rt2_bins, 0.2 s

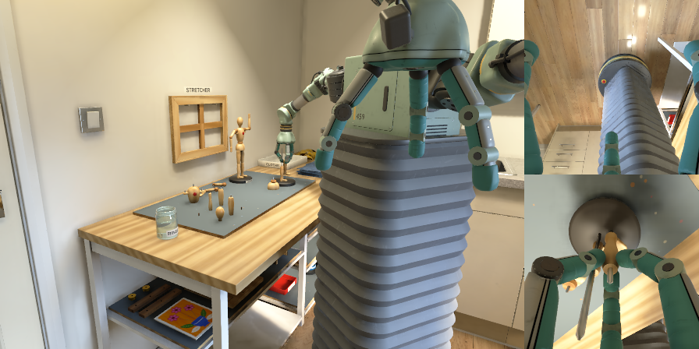R -27 -773 129, 0 0 -100, -74 67 0, 13, tips 0 -16 146, 12 7 146, -13 7 146. L 455 472 407, -1 1 -100, 91 -42 -1, 142, tips 0 82 147, 71 -41 147, -71 -41 147. Base. Camera 722 735 475, -37 -90 -24, -92 38 0

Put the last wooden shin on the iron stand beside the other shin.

0 127 128 127 128 128 132 255 128 128 128 128 128 128 128 128 128 128 128 128 128 128 128 0 128 128 128 128 128 128 128 128 128 128 128 128
